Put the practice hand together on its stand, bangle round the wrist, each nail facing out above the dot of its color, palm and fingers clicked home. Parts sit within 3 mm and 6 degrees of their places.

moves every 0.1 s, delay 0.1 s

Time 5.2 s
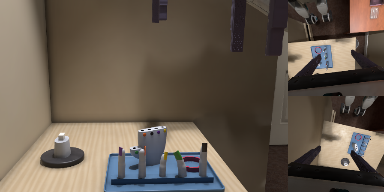C510 R509482502500600500513500401128e574448519 L548502387500600500513500401128e605462347

hold
R500497500e500497500 L500497500
R500490500e500490500 L500490500e500490500
R500482500e500483499 L500482500e500483500
R500479500e500480498 L500479500e500479500
R500481500e500480501 L500481500e500480500
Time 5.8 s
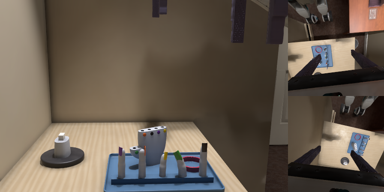C510 R509477502500600500513500401128e574443519 L548498387500600500513500401128e605458347

R499487500e500485503 L500487500e500486500
Re500494502
R500500500
hold
hold
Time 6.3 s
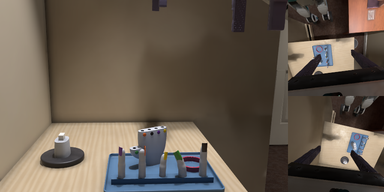C510 R509472502500600500513500401128e574437520 L548492387500600500513500401128e605452347

hold
B504500501
B513500503
B525500505
B537500507
B547500509
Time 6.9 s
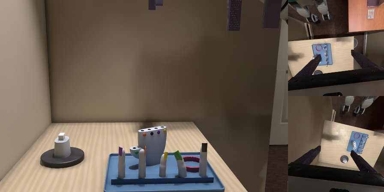C510 R503471500499600500513500401128e568437518 L544492386499600500514500401128e601452346

B554501511
L499501500 B559501512
B562501513
B563501513
B562501513
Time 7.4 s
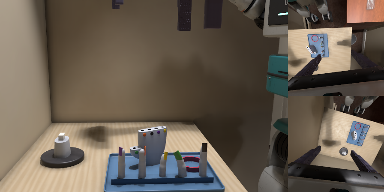C510 R471471488500600500518500402128e535437509 L516492376500600500518500402128e576452338

B558500512
B551500510
B543500509
B534501507
B523500505
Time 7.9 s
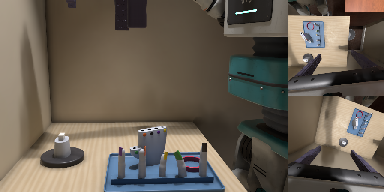C510 R439472475500600500522500402128e503437499 L489492365500600500522500403128e551452330

B512500502
hold
hold
hold
hold
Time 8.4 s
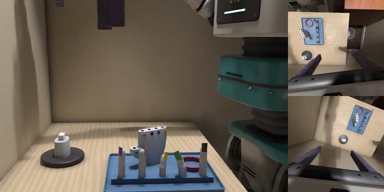C510 R433472472500600500523500403128e496437497 L484492363500600500523500403128e545452329

hold
hold
hold
R505504498500498500468
R510509496500495500500
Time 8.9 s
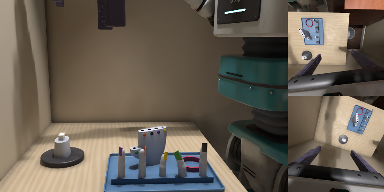C510 R434472472500600500523500403128e496437497 L484492363500600500523500403128e545452329

R517514494500492500500
R523518491500490500500
R530523489499487500500
R536529487499484499500
R539532486500483499500e501510527
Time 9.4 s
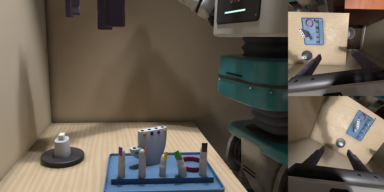C510 R446482468499600500542501409096e496439517 L484492363500600500523500403128e545452328

R540533485500483499500e501509520
R541532484500482499500e500511516
R540532485500482499500e499512512
R540533485500482498500e498511507
R540533485500482498500
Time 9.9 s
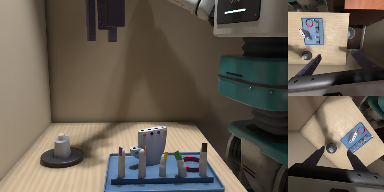C510 R466498460499600501567501426096e496445528 L484492363500600500523500403128e545452328

R540532484500483499500
R539532484499483499500
R539532485499482499500
R539532486500482499500
R540532485500483499500e493508485
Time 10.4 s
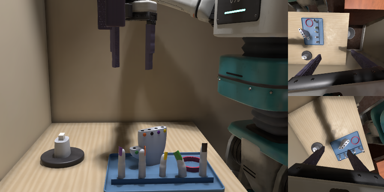C510 R488516452499600500588501453096e493452527 L484492363500600500523500403128e545452329

R540532485500483500500e493507481
R540532485500482500500e492509477
R539532485500482499500
R539532485499483499500
R540532486499483499500
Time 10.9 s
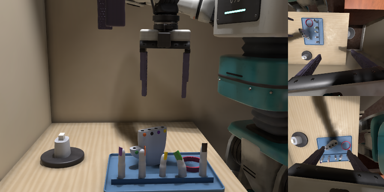C510 R513536443499600501599501488096e489457514 L484492363500600500523500403128e545452329

R537531486500484499500
R533530487500485500500
R524525491499489500500
R513519495499495499500
R504512499
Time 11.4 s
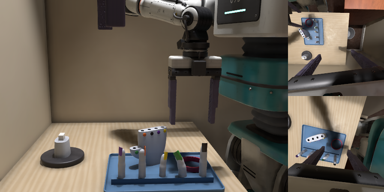C510 R530552437500600500599500514096e487466496 L484492363500600500523500403128e545452329

hold
R500500500500500500500
hold
R500500500
R499503500
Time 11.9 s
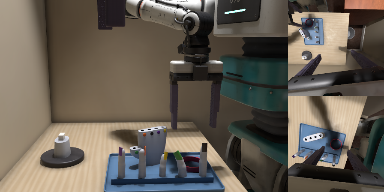C510 R530554436500600500599500515096e487468495 L484492363500600500523500403128e545452329

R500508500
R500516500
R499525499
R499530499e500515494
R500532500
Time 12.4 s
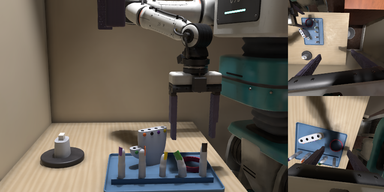C510 R530563436500600500599500515096e487473494 L484492363500600500523500403128e545452329

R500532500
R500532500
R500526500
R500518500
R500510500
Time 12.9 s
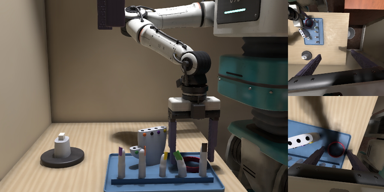C510 R530580436500600501599500515096e488483491 L484492363500600500523500403128e545452328

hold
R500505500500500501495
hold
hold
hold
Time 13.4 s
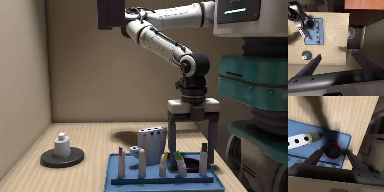C510 R530580436502600500599498515096e488484492 L484492363500600500523500403128e545452328

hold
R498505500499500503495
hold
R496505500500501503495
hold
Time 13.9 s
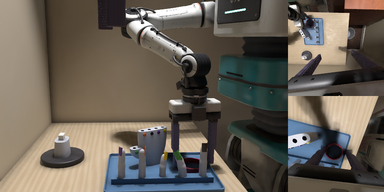C510 R532580436502600500599498516082e488484492 L484492363500600500523500403128e545452328

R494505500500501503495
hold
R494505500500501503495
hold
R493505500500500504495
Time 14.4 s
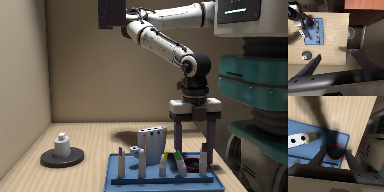C510 R532580436503600500599497515074e488484492 L484492363500600500523500403128e545452328

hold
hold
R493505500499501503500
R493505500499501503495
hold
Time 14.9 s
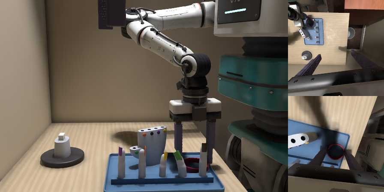C510 R532580436503600500599497515073e488484492 L484492363500600500523500403128e545452328

hold
R493498500
R493489500
R500472500
R501458500e498470502
R499451501501500500500
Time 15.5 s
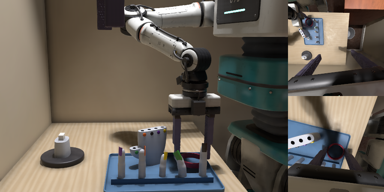C510 R530577436500600499599500515073e487480493 L484492363500600500523500403128e545452328

R495449501
R484453503501501500500
R470461505
R457475506500501500500
R449489508500502500500
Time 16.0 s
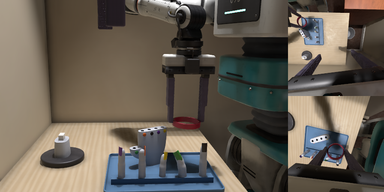C510 R523548437499600500599501514073e487464501 L484492363500600500523500403128e545452329

R446497508
R446500508500501501500e502501521
R446502508500502501500e502501515
R446503508500502501500e501504510
R446505508500502501500e500507506
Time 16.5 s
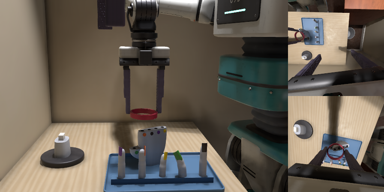C510 R494546441500600500599500511073e488464515 L484492363500600500523500403128e545452329

R446507508500502502500e500505503
R447508508
R447509507500501501500
R447510507500502501500
R447511507500502502500
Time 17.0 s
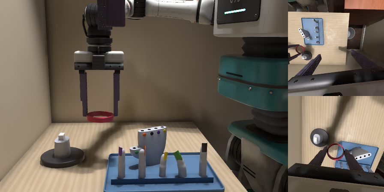C510 R464550446500600500600500509073e487468516 L484492363500600500523500403128e545452328

R451510506
R457509505500501502500e498509482
R468507504e498505483
R480504502500501501500
R491502500
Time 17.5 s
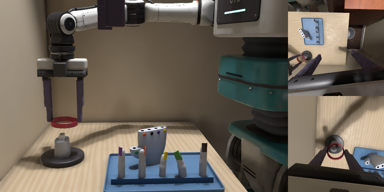C510 R439555450499600500600501506073e486474507 L484492363500600500523500403128e545452329

hold
R500500499
hold
R500501500
R501506500
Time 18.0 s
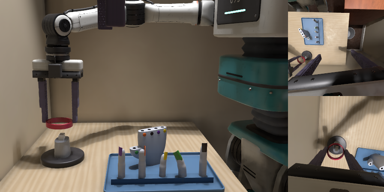C510 R437555450498600500600502506073e486475506 L484492363500600500523500403128e545452329

R502513501
R501521501
R500528500
R500530499
R500529500
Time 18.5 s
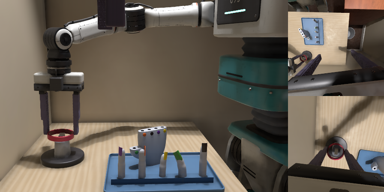C510 R437566450499600500600501506073e486479505 L484492363500600500523500403128e545452329

R500523501
R500516500e501506497
R500511499e501503497
R500509499e502503499
hold
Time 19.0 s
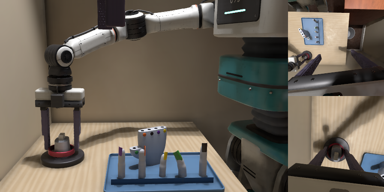C510 R437576450498600500600502506073e487485503 L484492363500600500523500403128e545452329

hold
R499501500
hold
hold
R499498500
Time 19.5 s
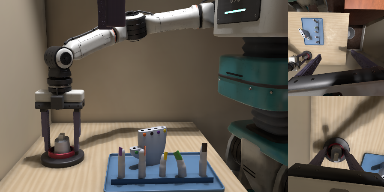C510 R437577450499600500600501506073e487486502 L484492363500600500523500403128e545452328

R499496500
R500498500
R501502500
hold
hold
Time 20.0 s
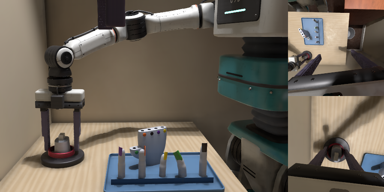C510 R437576450498600500600502506073e487486502 L484492363500600500523500403128e545452328

hold
R500500500500500500519
hold
hold
hold
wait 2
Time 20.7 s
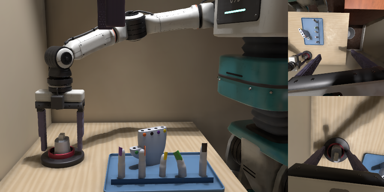C510 R437577450498600500600502506092e487486502 L484492363500600500523500403128e545452329

R500497500
R500491500
R501481500
R503470500500501500500
R510463499500505500500
R521463498500510500500e499474517
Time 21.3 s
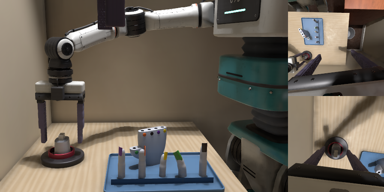C510 R438568450498600500600502505092e487481505 L484492363500600500523500403128e545452329

R530469496499514499495e501476518
R534478496499517499500
R536485496500517499500
R537486496500517499495
R537489496500518498500
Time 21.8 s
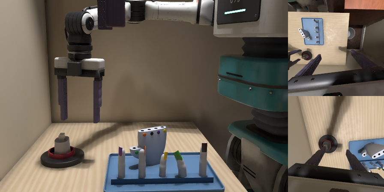C510 R452554448497600500598503481087e487470515 L484492363500600500523500403128e545452329

R536492495500518498495e502490506
R536495495500517499500
R537497495500517499495
R538500495500517499500
R537503495500517499495
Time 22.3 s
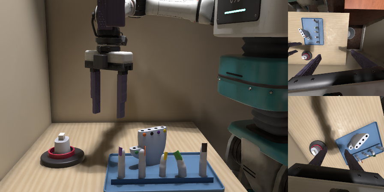C510 R474549446498600500585502447073e488466518 L484492363500600500523500403128e545452329

R537506495499518499500e500497497
R538508495499518499495
R536508495500516499500
R532509496500515499495
R526507497500512499500
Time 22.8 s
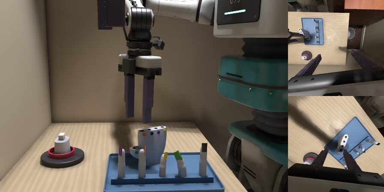C510 R495552443498600500563501422063e488465515 L484492363500600500523500403128e545452329

R517504498500508499500
R509502499500504499500
hold
hold
hold
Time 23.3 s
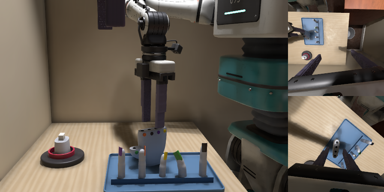C510 R503554442499600500552500415058e487466513 L484492363500600500523500403128e545452329

R500505500
R500510500
R500517500
R500524500
R500527500
